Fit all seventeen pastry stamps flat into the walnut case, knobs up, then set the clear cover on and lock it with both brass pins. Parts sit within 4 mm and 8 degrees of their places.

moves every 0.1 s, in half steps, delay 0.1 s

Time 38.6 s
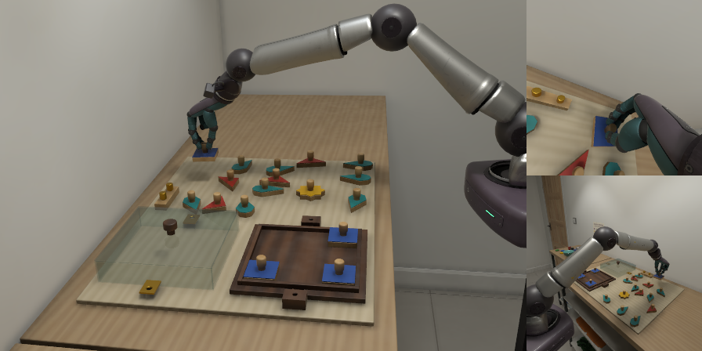C523 R459629599499600500413499549009t515534624i524557626m506559625r490540559l479540553e569554569

R576498355500504500500r500501499
R577500357500504500500r499501499l500501499
R577498357500504500500
R574498356499504498500e549460421
R574498356499506498500r500501499e549468428
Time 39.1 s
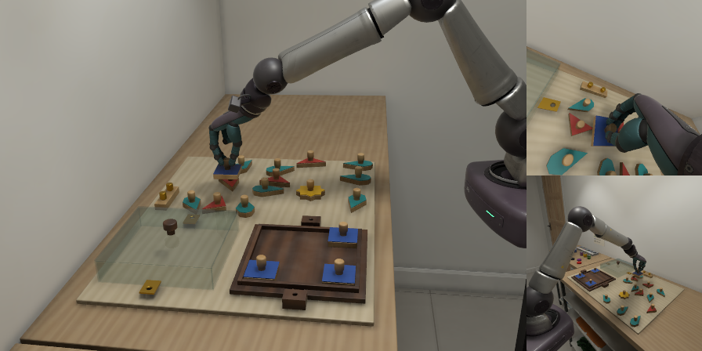C523 R474628569498600501414498552009t515534625i524557625m506559625r490541557l478542551e581537547

R575500358e548474434
R575504358500504500500e547478435
R572508360500504500500e540484439
R566518369500504500500e528492443
R559530387500504500500e516500450
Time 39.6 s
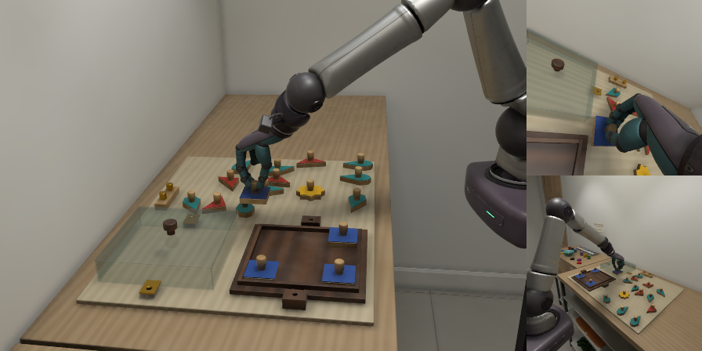C523 R491628533498600501417498555009t515534625i524557625m506559625r490542556l478542551e592531532

R543542423
R524546458
R511534485
hold
hold
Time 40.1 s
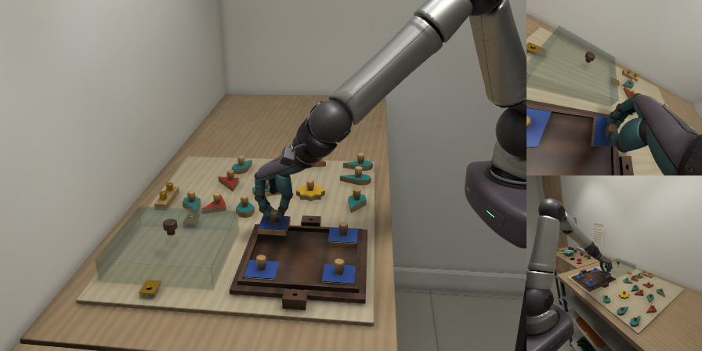C523 R500637516498600501418498557009t515534625i524557625m506559625r490542556l478542551e593532523

hold
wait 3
R501498504
R499500506
hold
hold
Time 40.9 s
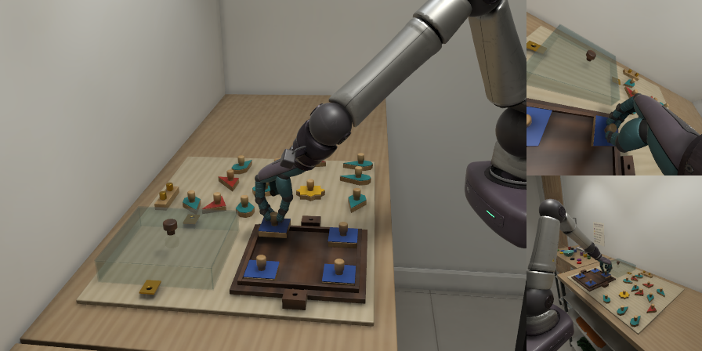C523 R500637516498600501417498556009t515534625i524557625m506559625r490542556l478542551e593532523

R502498503
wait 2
R503500500498498501500
R503502500497496502500
R503502500497496502500
R502502503
R501508502
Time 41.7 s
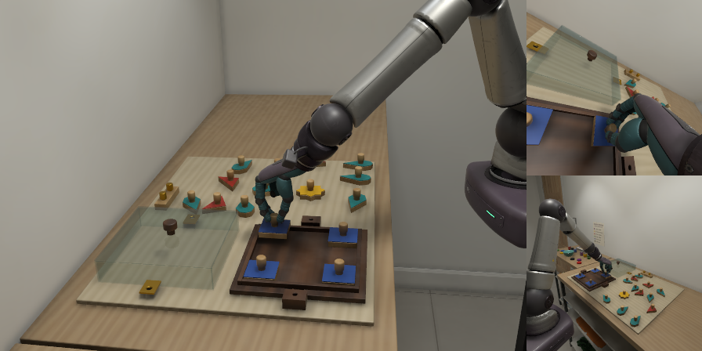C523 R500638516497600500417498555009t515534625i524557625m506559625r490542556l478542551e593532523

R501514502
R499518506
R497516510
R497512510
R497506507
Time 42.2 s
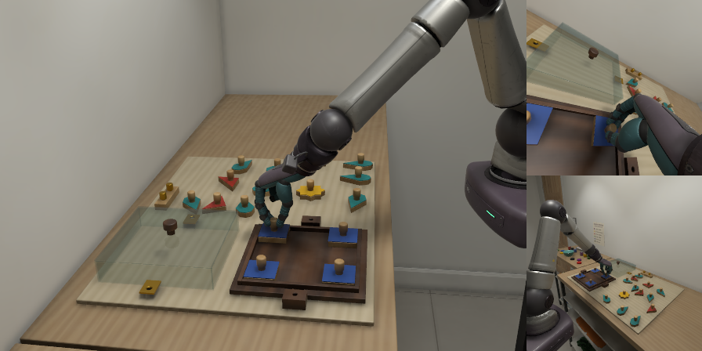C523 R499641517497600500416498555009t515534625i524557625m506559625r490542556l478542551e591533522

R501502504
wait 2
Rt501506498i499496499m500497499
R501500504t500501500i500500501m500500501
Rt500498500i500502500m500502500
R503494505t500496500i500504500m500505500
R504472509t500491500i501514500m500511500r500499502l500499501
